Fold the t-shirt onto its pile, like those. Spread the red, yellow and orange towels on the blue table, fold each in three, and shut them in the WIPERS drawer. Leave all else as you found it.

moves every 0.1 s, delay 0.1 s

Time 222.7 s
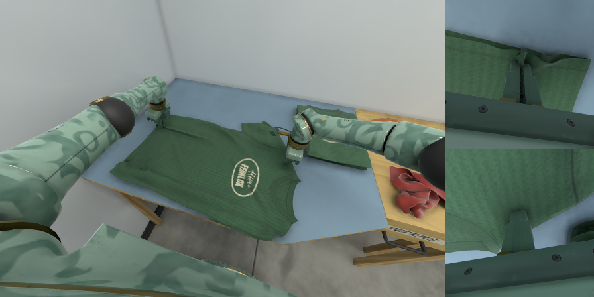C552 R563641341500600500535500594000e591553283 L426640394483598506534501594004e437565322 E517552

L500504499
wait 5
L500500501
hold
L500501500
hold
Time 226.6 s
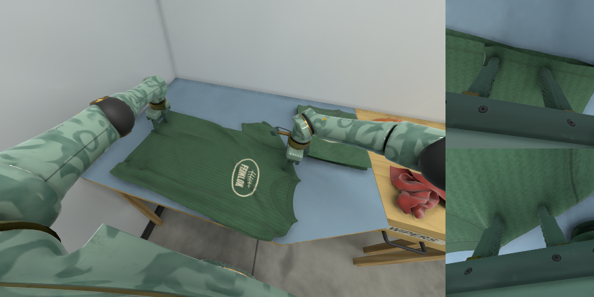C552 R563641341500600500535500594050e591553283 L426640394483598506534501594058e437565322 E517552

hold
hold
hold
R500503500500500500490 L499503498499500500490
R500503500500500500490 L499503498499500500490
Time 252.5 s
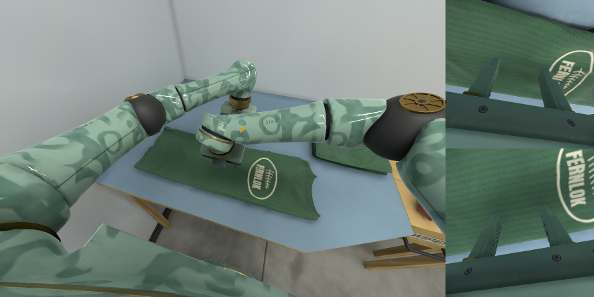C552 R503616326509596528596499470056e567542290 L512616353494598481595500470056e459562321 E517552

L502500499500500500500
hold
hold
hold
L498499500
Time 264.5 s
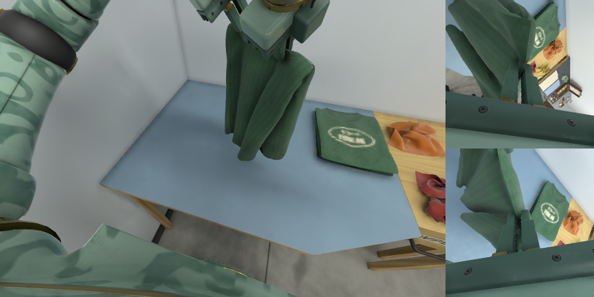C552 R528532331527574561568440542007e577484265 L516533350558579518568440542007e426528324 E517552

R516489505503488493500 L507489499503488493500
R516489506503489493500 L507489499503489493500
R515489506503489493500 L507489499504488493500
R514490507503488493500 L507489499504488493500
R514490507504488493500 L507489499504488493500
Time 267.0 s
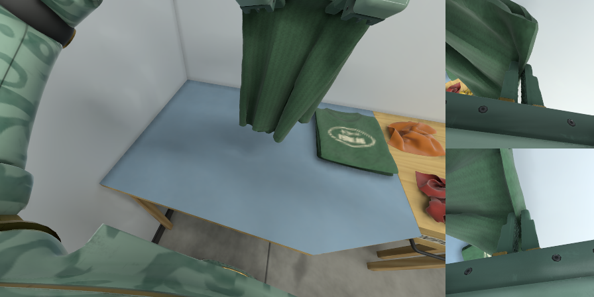C552 R548518344499553585516416553006e606492253 L527518351550553569516416553007e433516323 E517552

hold
hold
hold
hold
hold
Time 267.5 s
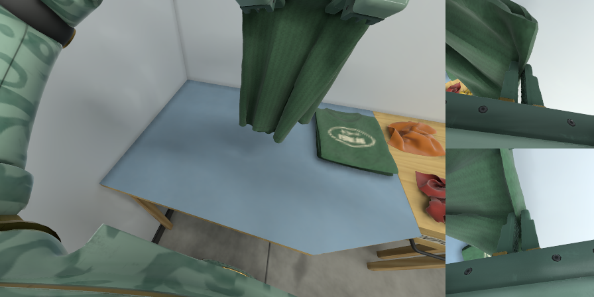C552 R548518344499553585516416552006e606491253 L527518351550553569516416553007e433516323 E517552

hold
hold
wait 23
B501496500
B503488500
B506478500
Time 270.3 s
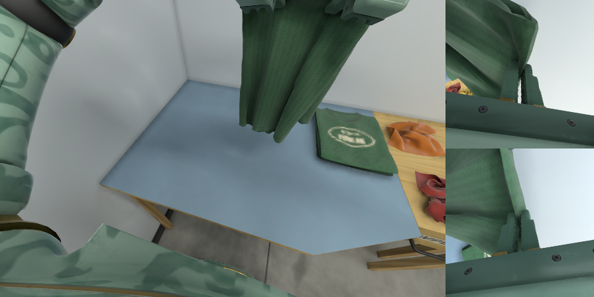C552 R548518344499553585516416552006e606491253 L527518351550553569516416553007e434516323 E517552

B509469500
B511460500
B513452500
B516446501
B517440501
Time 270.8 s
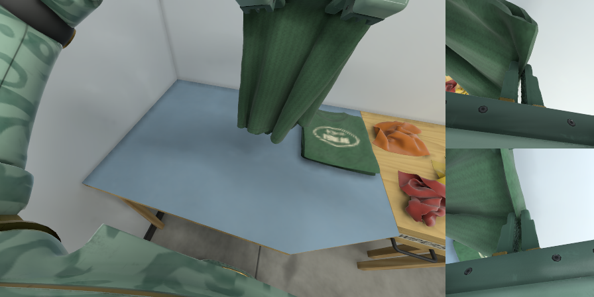C552 R548518344499553585516416553006e606491253 L527518351550553568516416553007e434516323 E517552

B517437500
B518435500
L499499498501500500500 B519434501
B518435501
B517438500
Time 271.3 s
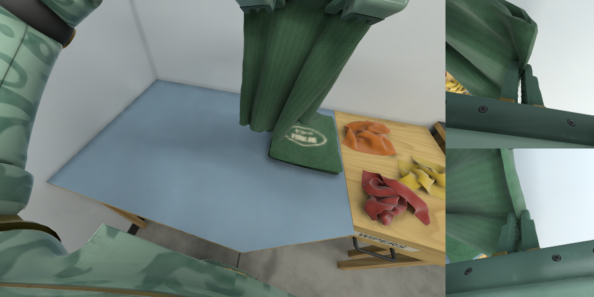C552 R548518344499553585516416552006e606491253 L527518350550552569516416552007e433516323 E517552

B516444500
B515449500
B512456500
L498499500 B510465500
B507474500
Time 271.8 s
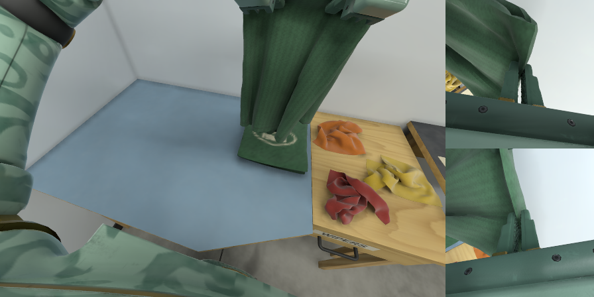C552 R548518344499553585516416553006e605491253 L526518350550553569516416552007e433516322 E517552

B504484500
R497499499
hold
hold
hold
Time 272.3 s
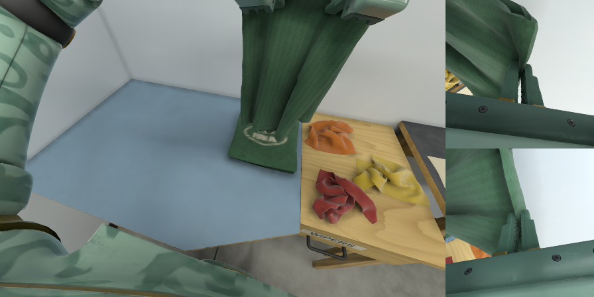C552 R548518344499553585516416552006e606492253 L526518350550552569516416552007e433517323 E517552

hold
hold
hold
hold
hold
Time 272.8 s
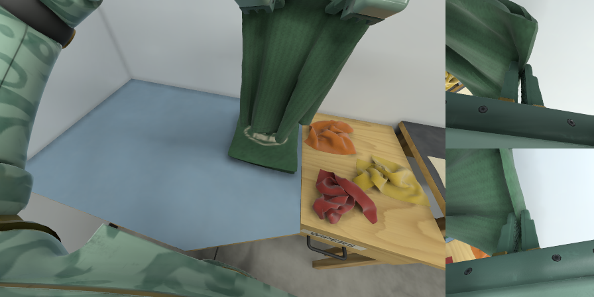C552 R548518344499553585516416552006e606492253 L526518350550552569516416552007e433517323 E517552

hold
hold
hold
hold
hold
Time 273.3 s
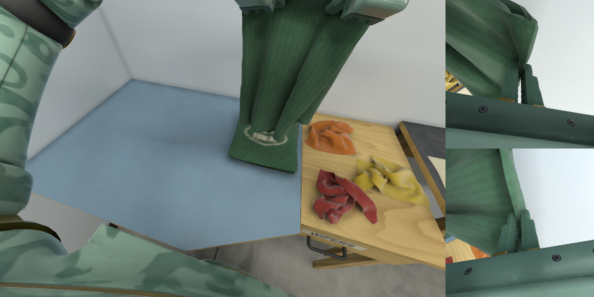C552 R548518344499553585516416552006e606492253 L526518350550552569516416552007e433517323 E517552

R500503500e501505502 L500503500
R500510500e504516506 L500510500e500508502
R500518501e506526509 L500518501e499514503
R501524502e506530510 L500523502e499518504
R500528501500500500500e506531510 L500527501500500500500e499521506
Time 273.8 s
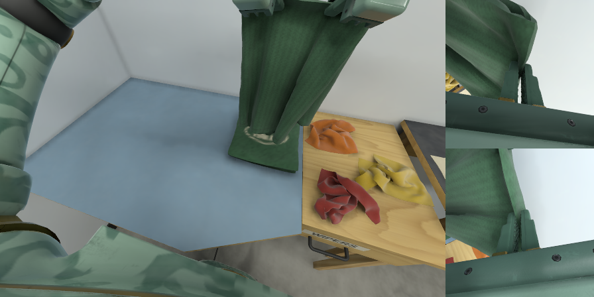C552 R548519343499553585516416553006e607494255 L526519350550552569516416552007e433516322 E517552

R500527500e506530510 L500526499e499521506
R500521499e505526508 L500521499e500518505
R500517499e503522506 L500517499500500500500e500516505
R499519499e503524507 L499519499e500517505
R499520498e504526508 L499520499e499517505
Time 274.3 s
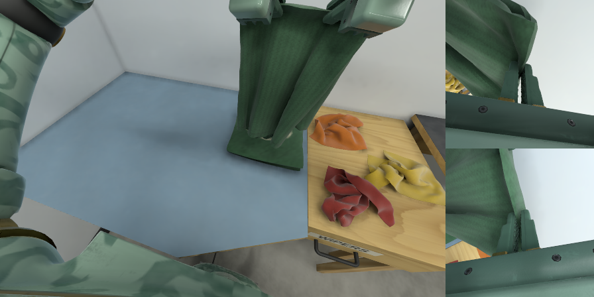C552 R546520339499553585517417553006e608497255 L525521345550553569516416552007e431515321 E517552

R499516498e504524508 L499516498e500515504
R499508498e502517506 L499508497e500508502
R499501497e501508503 L499500497e499502499
Le499498499
hold
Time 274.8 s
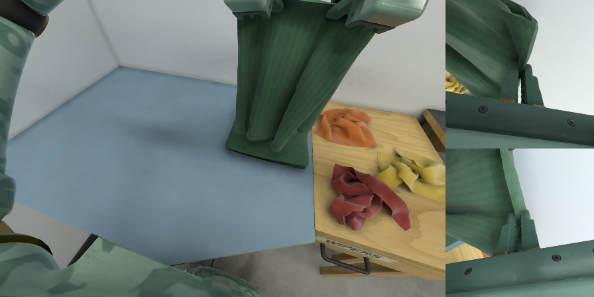C552 R545517334499553585516417553006e609498254 L523518341550553569516416552007e429511318 E517552

L500501499
hold
hold
hold
hold
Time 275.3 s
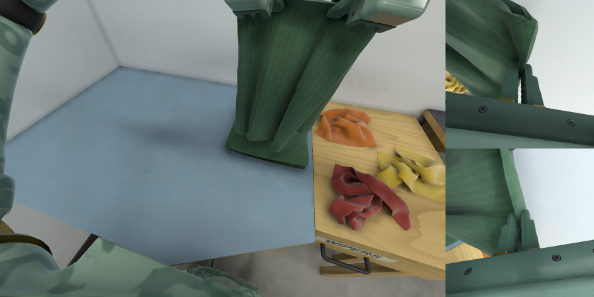C552 R545517334499553585516417553006e609498254 L523518341550553569516416553007e429511318 E517552

hold
hold
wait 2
R502499505501500499500 L501499505501500500500
R504499511501500498500 L504499511502500500500
R507499517501499497500 L506499518503499500500
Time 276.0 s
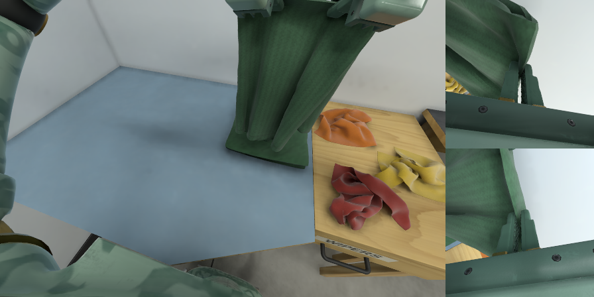C552 R545517336500553585516416552006e609498254 L524518342550552569516416552007e430511318 E517552

R509498522502499496500 L508498523504499500500
R510497527503499496500 L510497527504500501500
R511497529503499496500 L510497530504500501500
R511498530503499495500 L510497531505499500500
R511497531503500495500 L510497531505499500500
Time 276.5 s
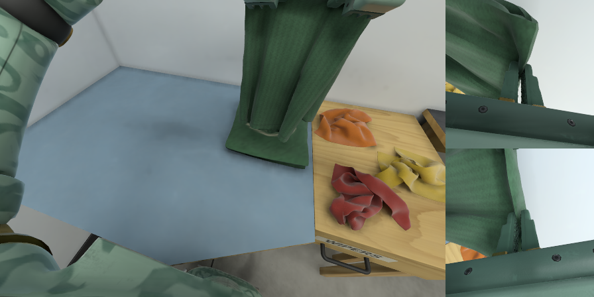C552 R550516350502550587509414549006e607501258 L529517356549549572517413547007e435515320 E517552

R511497531503500495500 L510497531505499501500
R511498531504499495500 L510498531505499501500
R511498531504499495500 L510499531505499501500
R511498530503499495500 L510499531505499501500
R510498530503499496500 L510499531505500500500
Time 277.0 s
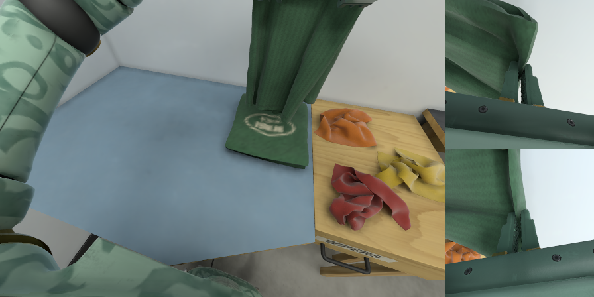C552 R556516367505545589501411545006e602504265 L535516374546544577519410540007e443519322 E517552

R510499531503499496500 L509499531505500500500
R510499531503499496500 L509499531505500500500
R510498531503499497500 L510499531504500500500
R510498531503499497500 L510499531504499500500
R511498531503499496500 L509499531505499500500
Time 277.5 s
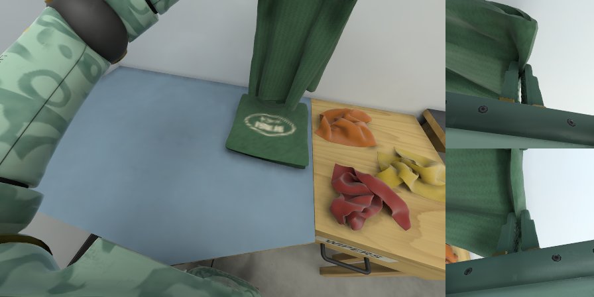C552 R562516384506541591495409542006e595509272 L541516391546539579519408534007e453521322 E517552

R511499531503499496500 L509500531505500500500
R509498530503499496500 L510500531504500500500
R508498528503499497500 L509500528504500500500
R508497525503499497500 L508499524504500500500
R506495520503499497500 L506499519
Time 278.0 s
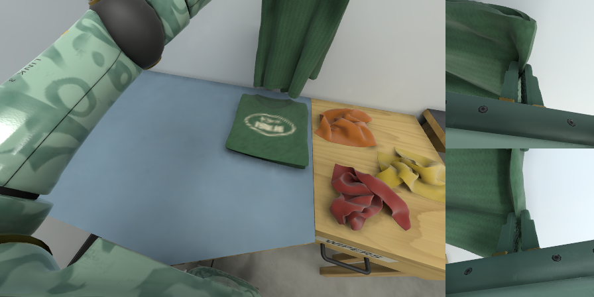C552 R567516401506538592489408538006e581514281 L546517408546534582520406528006e468522318 E517552

R504498514 L504499513502499500500
R502499506 L501499506502499500500
hold
hold
hold
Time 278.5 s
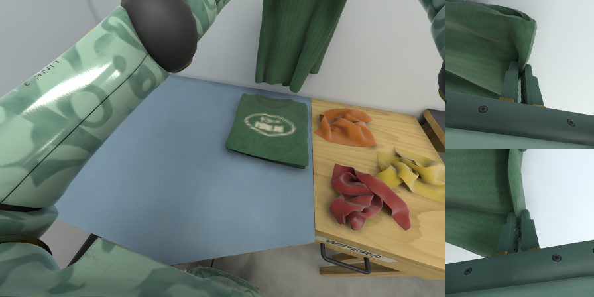C552 R569516406506536593487408536006e565517285 L547517413545533583520406526006e481519311 E517552

R501499499
hold
hold
hold
hold
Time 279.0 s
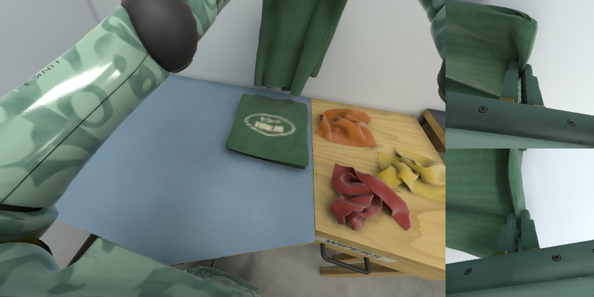C552 R569517406506536593487408536006e565517285 L547517413545532583520406526006e481519311 E517552

hold
hold
R500498499
hold
hold
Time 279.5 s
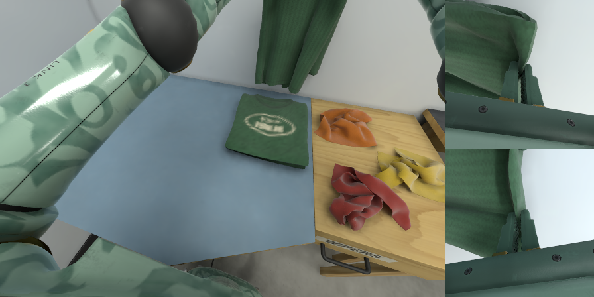C552 R569516406506536593487408536006e565517285 L547517413545532583520406526006e481519311 E517552

hold
hold
hold
hold
E498497
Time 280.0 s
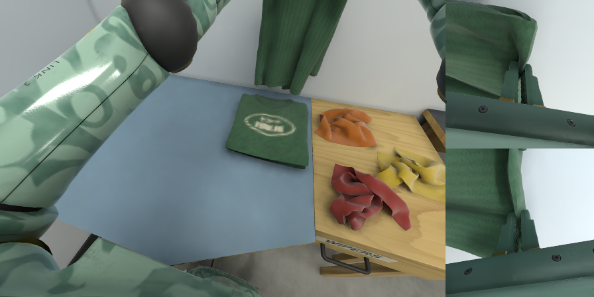C552 R569516406506536593487408536006e564517285 L547517413545532583520406526006e481519311 E517552

E486479
E466449
E448422
E440410
E447421
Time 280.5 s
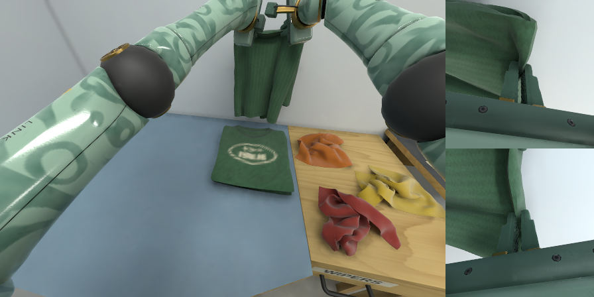C539 R542521412493536593482408534006e556521292 L520521415533532589516406529006e470524305 E509539

E466448
hold
hold
hold
hold
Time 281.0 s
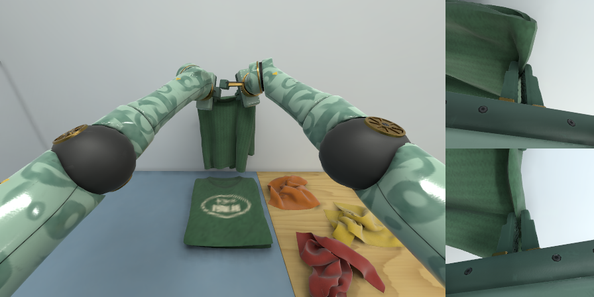C526 R513526415478536591477408531006e545526298 L491526415518532593511406531006e458529298 E500526

hold
hold
hold
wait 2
R500504499500500497500 L500504499500500502500
R500510498500501494500 L499510499500500504500
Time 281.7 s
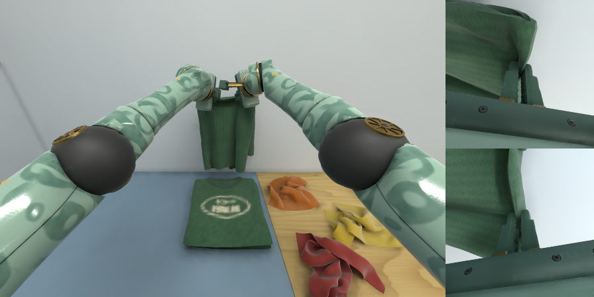C526 R513526415478536591476408531006e545526298 L491526415518532593511406531006e458529298 E500526

R500517498499501492500 L498516498499500505500
R499522496498501491500 L499520496498500505500
R499523491497501495500 L499522492497499503500
R501524486497501499500 L499522487497499501500
R502524481496501501500 L500522481497500500500e466511505
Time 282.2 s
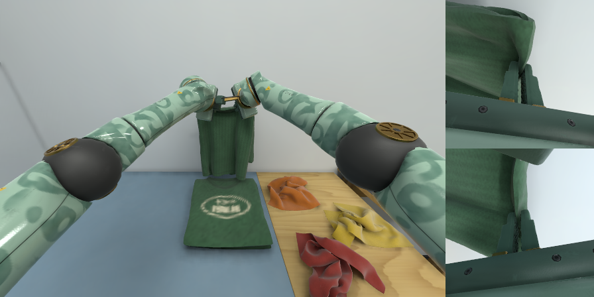C526 R513537412484541590467412534006e553528300 L491537412515537592518408535006e450534301 E500526

R501523477496501502500 L499521477496500499500
R500521473496501502500 L498521474496499499500
R500521471496501502500 L499520472496499500500
R501521472495502502500 L500520472496500500500
R501522474495502501500 L500520474495500499500
